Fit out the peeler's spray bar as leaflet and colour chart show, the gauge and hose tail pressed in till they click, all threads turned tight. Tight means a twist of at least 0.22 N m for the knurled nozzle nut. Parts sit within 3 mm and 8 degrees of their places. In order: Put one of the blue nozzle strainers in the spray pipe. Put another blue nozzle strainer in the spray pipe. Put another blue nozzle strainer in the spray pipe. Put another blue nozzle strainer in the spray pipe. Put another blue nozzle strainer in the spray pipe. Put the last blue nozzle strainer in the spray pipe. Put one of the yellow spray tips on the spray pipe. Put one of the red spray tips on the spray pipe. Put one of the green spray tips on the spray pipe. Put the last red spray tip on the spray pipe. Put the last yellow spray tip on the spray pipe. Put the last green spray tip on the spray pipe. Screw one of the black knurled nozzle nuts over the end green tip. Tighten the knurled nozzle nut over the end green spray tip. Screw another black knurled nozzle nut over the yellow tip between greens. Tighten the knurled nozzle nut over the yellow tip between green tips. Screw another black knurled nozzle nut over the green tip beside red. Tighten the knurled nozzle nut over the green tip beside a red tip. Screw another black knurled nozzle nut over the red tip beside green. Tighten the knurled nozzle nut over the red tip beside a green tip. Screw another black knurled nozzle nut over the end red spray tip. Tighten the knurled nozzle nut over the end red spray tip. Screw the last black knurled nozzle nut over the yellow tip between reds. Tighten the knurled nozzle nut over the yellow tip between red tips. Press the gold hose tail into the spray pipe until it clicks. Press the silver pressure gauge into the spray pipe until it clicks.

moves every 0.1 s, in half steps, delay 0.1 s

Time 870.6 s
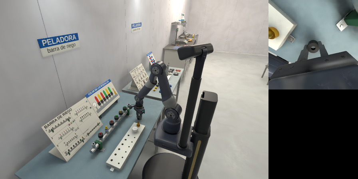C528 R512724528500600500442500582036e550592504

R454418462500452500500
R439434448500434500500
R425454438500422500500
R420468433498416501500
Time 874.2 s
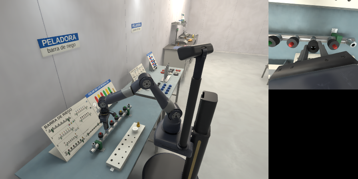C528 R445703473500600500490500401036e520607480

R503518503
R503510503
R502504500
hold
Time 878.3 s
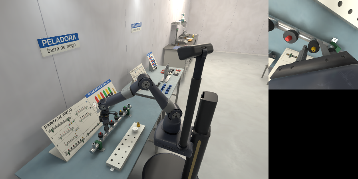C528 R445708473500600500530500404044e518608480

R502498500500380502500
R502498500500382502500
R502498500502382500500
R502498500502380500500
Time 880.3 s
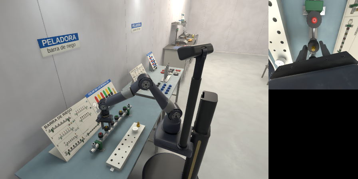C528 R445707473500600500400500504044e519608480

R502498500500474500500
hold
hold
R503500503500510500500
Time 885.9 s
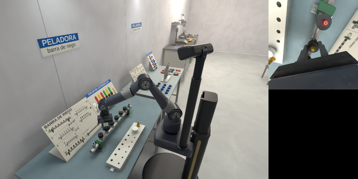C528 R445708473500600501402500479036e518608480

R504500501500510500500
R504500501498550500500
R504500501498594500500
R502500500498616500500
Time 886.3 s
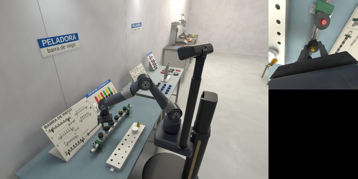C528 R445708473500600500400500494036e518608480

R502500500498620500500
R502500500498620500500
R502500500498620500500
R502500500498620500500
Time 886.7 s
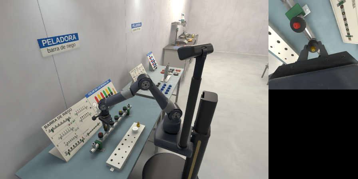C528 R445708473500600501440500580036e518609480

R502500500498622501500
R502500500498620501500
R502500500498620501500
R502500500498618501500
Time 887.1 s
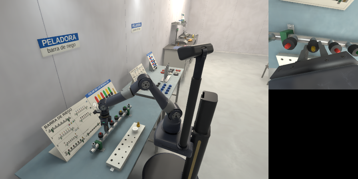C528 R445708473500600501515499599036e518608480

R502500500498620501500
R502500500498618501500
R501500502498620501500
R501500502498622501500
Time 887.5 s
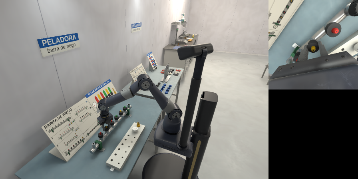C528 R445708473501600501591499541036e518609480

R501500502498622501500
R501500502498620501500
R503500503498620501500
R504500501500620502500
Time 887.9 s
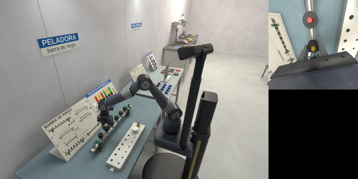C528 R445708473501600500593499465036e518609480

R504500501500616502500
R504500501500586500500
R504500501500552500510
R504500501500524500508
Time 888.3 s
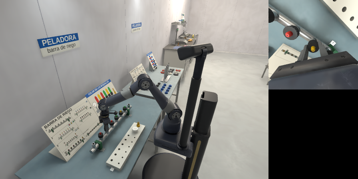C528 R445708473500600500540500408036e518609480

R504498501500508500500
hold
hold
R501498502
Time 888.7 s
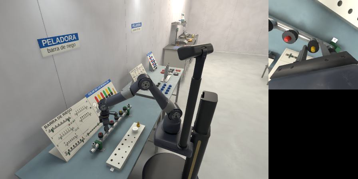C528 R445708473500600500529500404044e518608480

hold
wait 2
R502498500500450500500
R502498500500400500500
R502498500501382502500
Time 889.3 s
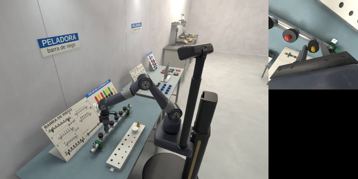C528 R445708473500600500543500410044e518609480

R502498500501382502500
R504498501500380500500
R501500502500382500500
R501500502500380500500
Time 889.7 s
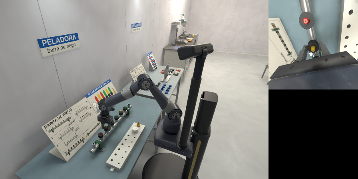C528 R445708473500600500597500476044e518608480

R502498500502380500500
R502498500502382500500
R504498501500380500500
R504498501500380500500
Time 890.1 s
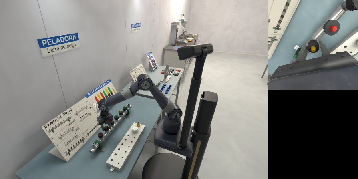C528 R445708473500600501572500569044e518609480

R501498502500382500500
R502498500500378500500
R502498500500380502500
R504498501501380502500
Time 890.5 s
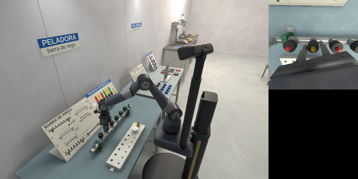C528 R445708473501600500503500600044e518609480

R503498503502380500500
R502498500502380500500
R502498500500380500500
R502498500500380500500
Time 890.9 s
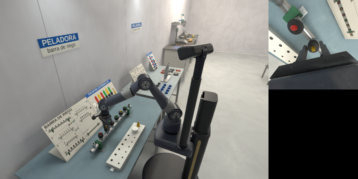C528 R445708473500600500417500556044e518608480

R501498502500380500500
R501498502501380502500
R502498500501388502500
R504498501500414500500
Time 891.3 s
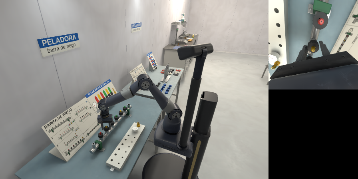C528 R445708473500600500404500471044e518608480

R502500500500448500484
R501500502500476500500
R502498500500492500500
hold
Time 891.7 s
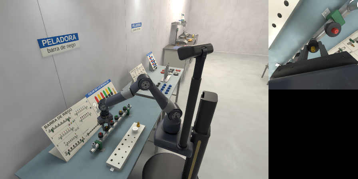C528 R445708473500600500419500441036e518609480

R504498501500508500500
R504498501500550500500
R504498501500596500500
R504498501500616500500
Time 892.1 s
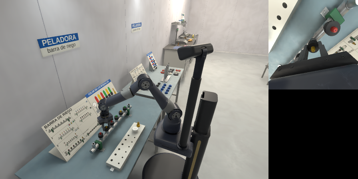C528 R445708473500600500411500454036e518609480

R504498501498620500500
R504498501498620500500
R504498501498622500500
R504498501498622500500
